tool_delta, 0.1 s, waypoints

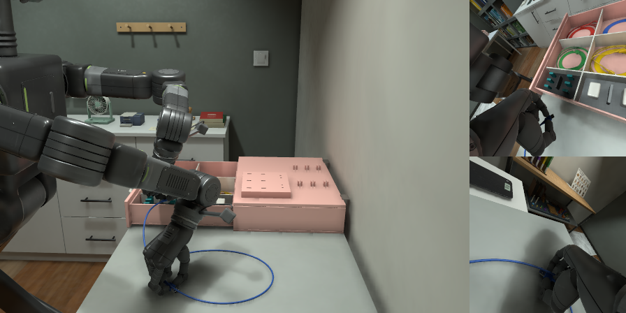R -135 526 720, -1 100 -1, -66 -1 -75, 4, tips 18 33 106, 18 59 108, 7 44 65, -10 41 58, -21 40 52. L -172 422 931, 16 98 -12, 76 -20 -62, 1, tips 18 -35 107, 19 -57 108, 7 -45 62, -10 -43 56, -22 -42 51. Base. Camera 1324, 0 31 95, 100 0 0

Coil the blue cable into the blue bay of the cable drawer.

R518502432511499487496t502518490i503483490m500501498r500500499l501500500 L504510496494501494499t501490495i502510494m500500500r501501501l501500500 B500501500
